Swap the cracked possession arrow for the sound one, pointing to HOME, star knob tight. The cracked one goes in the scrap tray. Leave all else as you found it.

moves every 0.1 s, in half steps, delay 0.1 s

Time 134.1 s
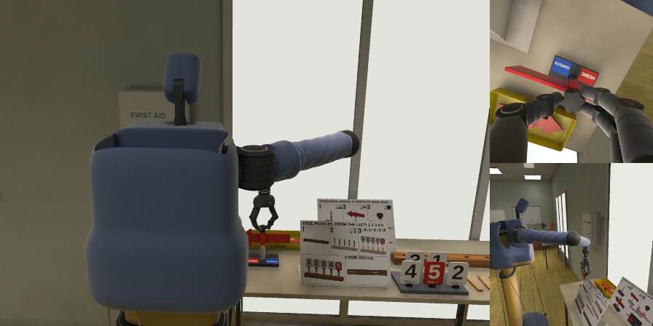C515 R524710735500600500400500491029t500474676i515525677m485526678e602588671

R494498495501596502500
R494496495500596500500
R494498495500594500500e505514494
R494498495501596502500
R494498495501596502500
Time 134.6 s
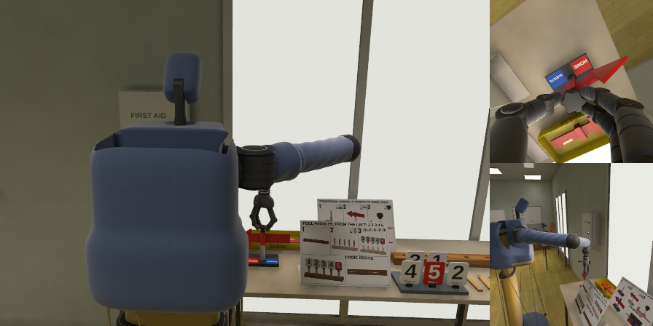C515 R523710734500600500432500574029t500474676i515525677m485526678e604593669

R495498497500596500500e501518497
R493496498500594500500
R493498498500594500500
R495498497500580500500e501514497
R495496497500542500500
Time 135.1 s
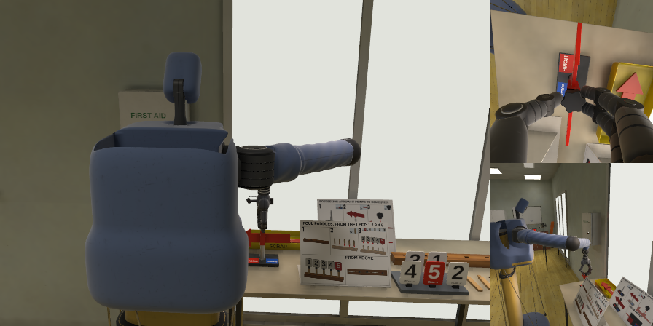C515 R523710734500600500517500599029t500474675i515525677m485526678e604597669

hold
hold
Rt500510497i500494498m500491498e502492499
Rt500504499i500498499m500496499
Rt500499500i500501500m500501500e499482503
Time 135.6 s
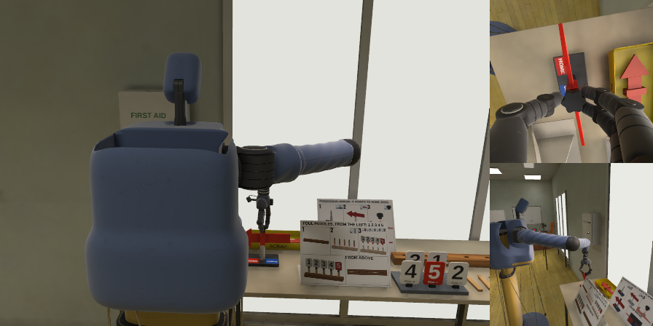C515 R523710734500600500527500596029t500474675i515525677m485527678e603596669

R497498499500490500500t500498500i500501500m500502500
R497498499500458500500t500497500i500502500m500503500e500482500
R499498496500424500500t500496500i500504500m500504500
R501496497502410499500t500493500i500507500m500506499
R502496499500406500500t500493501m500504500e500490500
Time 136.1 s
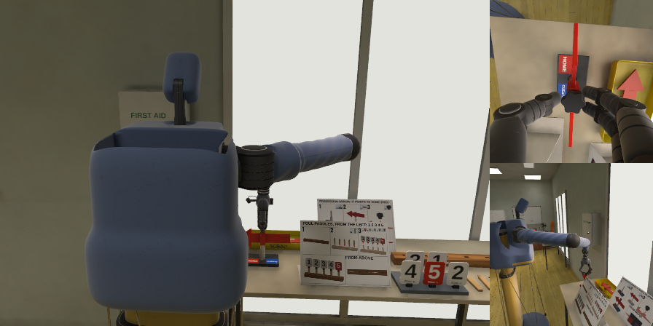C515 R522711734500600500487500599038t500470676i515529678m485531678e603591670

R502494499500406500500
R500498500500406500500e499482504
R498498501500404500500
R498496501500404500500
R498496501500406500500e497486503
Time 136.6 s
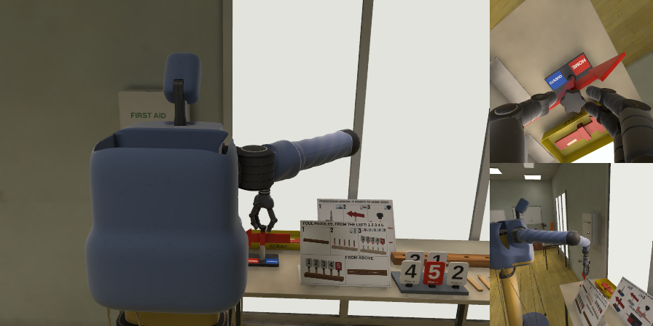C515 R523711734499600500418499558048t500464677i515534678m485535678e602586671

R500496500502406499500
R498496501500406500500e494482506
R497494503500406500500
R496498501501406497500e490480509
R497500499501410497500
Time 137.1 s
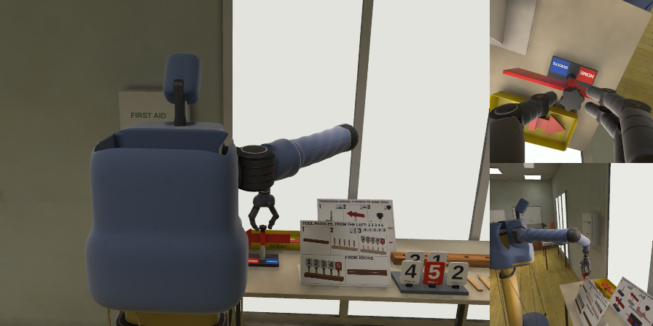C515 R523710735499600499407499462048t500464677i515534678m485534678e600580673

R496496499500412500500
R496496499500412500500
R496496499500408500500
R495496497500406500500
R496496499500406500500
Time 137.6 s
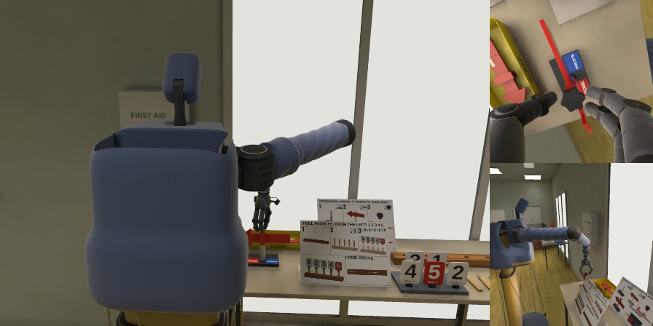C515 R523711735500600499470499404048t500464677i515534678m485534678e598576674

R496496499500406500500
R495498497500406500500e488480508
R494498495502406499500
R494496495502406499500
R496496495500406500500e491482505
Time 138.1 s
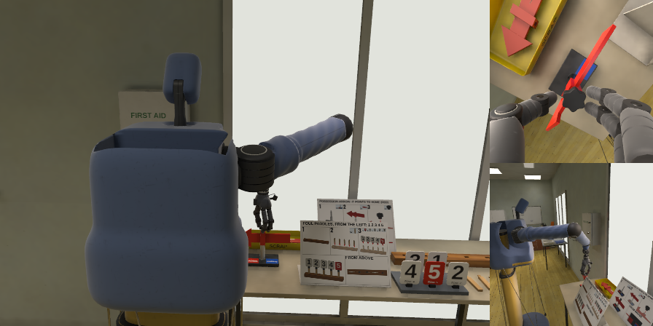C515 R522711735501600500558499418048t500464677i515534678m485535678e595570676

R497496497500408500500
R497496497500406500500e487478506
R497498497500404500500
R497496497500406500500
R498496494500420500500e492480502
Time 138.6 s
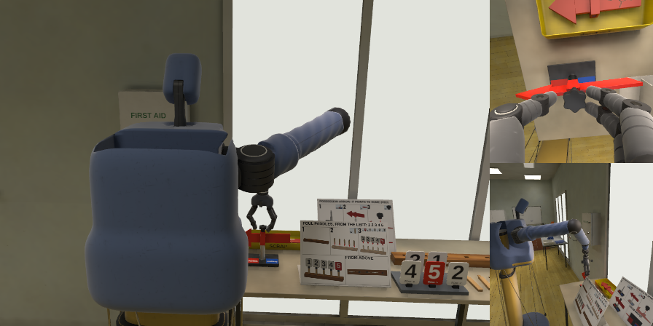C515 R522710735500600500599500487048t500464677i515534678m485534678e592565677

R499496496500454500500
hold
R499498496
hold
hold
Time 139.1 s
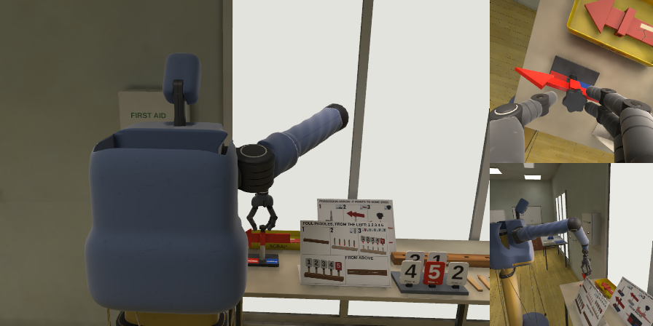C515 R522710734500600500597500525048t500464677i515534678m485534678e591561678

Rt500502500i500499500m500498500e508514498
Rt500505500i500496500m500495500e510522497
R497498499500502500500m500495500e511524496
Rt500505500i500496500m500495500e510522497
Rt500505500i500496500m500495500e510526497
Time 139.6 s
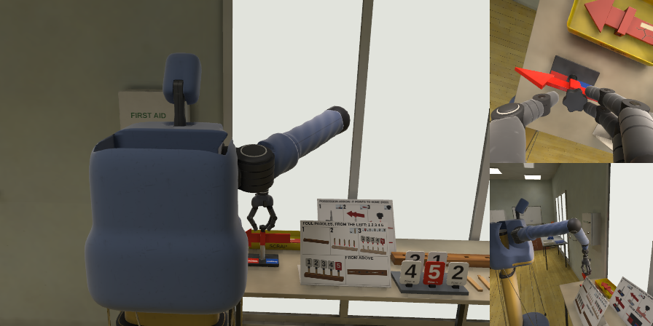C515 R522710734500600500597500524040t500469677i515531678m485530678e593565677

R497498497502506499500t500505500i500496501m500495500e515534493
R497496499502536499500t500505500i500496501m500499500e515538493
R497496499500566500500t500505500i500501500m500500499
R497498499500580500500t500505500m500500499
R498498501500590500500t500507498i500493498m500492498
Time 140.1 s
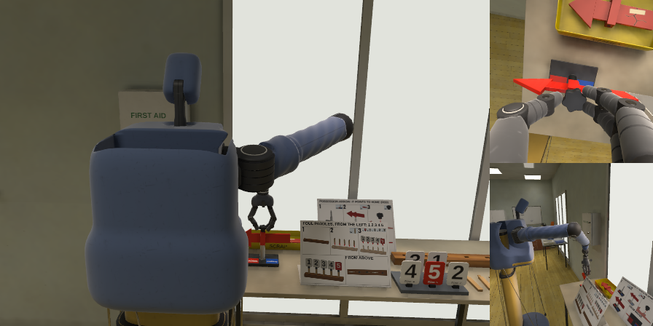C515 R522710735500600500600500490033t500474677i515529679m485530678e597573675

R498498501500594500500t500517493i500482495m500483495
R500498500500594500500t500527487i500473491m500475492
R499498498500592500500t500528486i500473491m500474491e507522496
R499498498500590500500t500529486
R499496498500588500500e500508500
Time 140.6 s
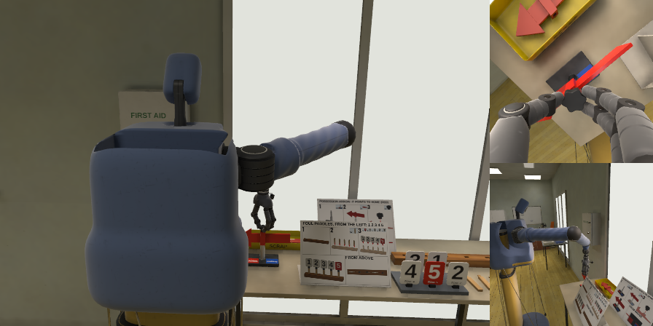C515 R522711736500600500555500416028t500476676i515526678m485527678e599580674

R497496497500588500500i500476491
R497496497500592500500e507514496
R499496496500594500500
R499498496500594500500
R498496494500594500500
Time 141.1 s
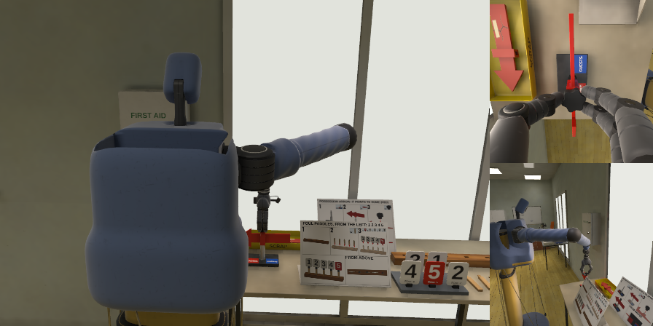C515 R523711736500600499470499405028t500476676i515526678m485526678e600583673

R496496495500592500500
R496496495500562500500e503510497
hold
hold
hold
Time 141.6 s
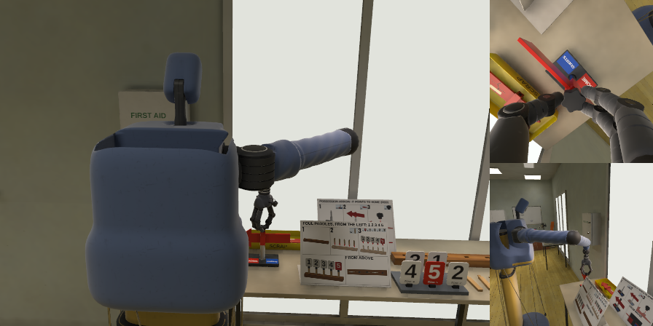C515 R524711735500600500424500435028t500475676i515525678m485526678e601585672

R495496497500512500500
R495496497500526500500
R496496495500532500500
R496496495500532500500t500530486i500477492m500477492
R494496495500530500500
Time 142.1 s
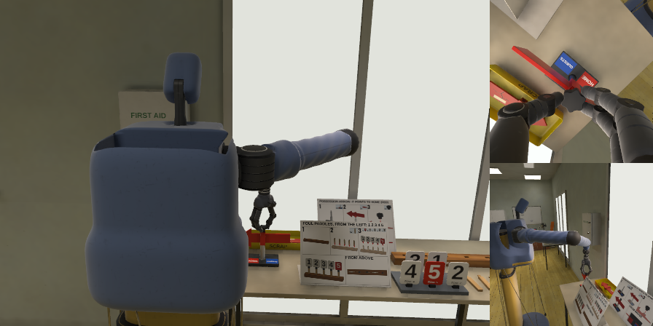C515 R524711735500600499413500451028t500475676i515525678m485526678e602587671

R494496495500530500500
R494496495500530500500
R494496495500530500500e501502497
R494496495500532500500
R494496495500532500500
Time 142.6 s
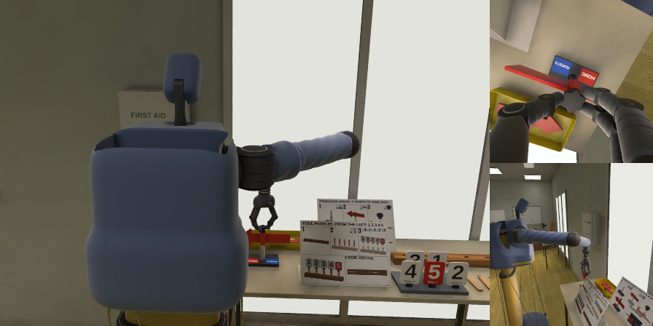C515 R524711735500600500402500479028t500475676i515525678m485526678e602588671

R494496495500530500500
R494496495500530500500e500504500
R494496495501530502500
R494496495501532502500
R494496495500532500500e495478506
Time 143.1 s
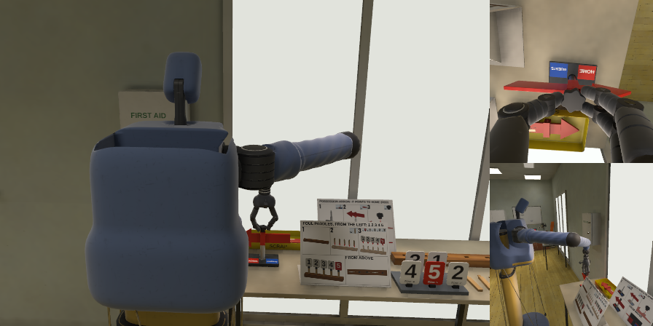C515 R524711735499600500400499510028t500476676i515525678m485526678e603590670

R494496495500530500500
R492496496500530500500
R494496495500532500500
R494496495500532500500
R494496495500532500500
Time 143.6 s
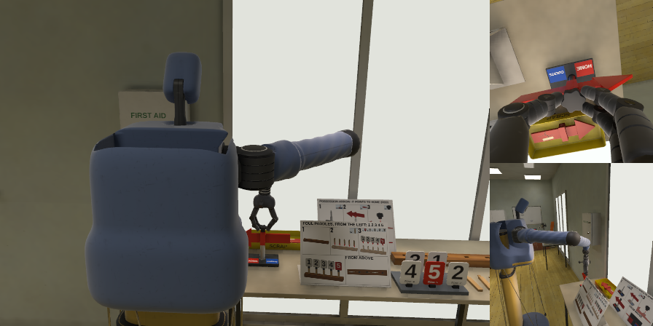C515 R524711734499600500408500539028t500476676i515525678m485526678e603588670

R494496495500532500500
R494496495500530500500
R495496497500522500500e500502500
R495496497500516500500
R497496499500500500500
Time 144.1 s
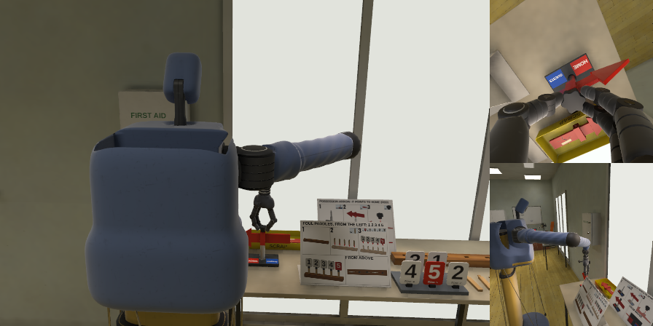C515 R524711734499600500420500561028t500476676i515525678m485526678e603589670

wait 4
Rt500528487i500480493m500479493
Rt500513495i500491497m500490497
Rt500499500i500501500m500500501
Rt500498500i500502500m500502500
Rt500497500i500503500m500503500
R499498498t500497500i500504500m500504500
Rt500490500i500510500m500509500
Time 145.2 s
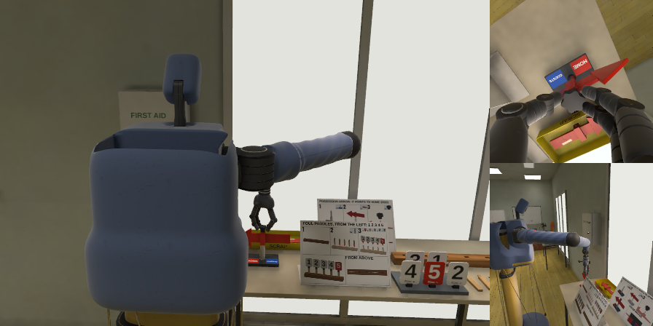C515 R524711734499600500420499559034t500472676i515528678m485529678e603589670

Rt500486500i500515500m500511500
Ri500512500
Ri500506500
Ri500501500
hold
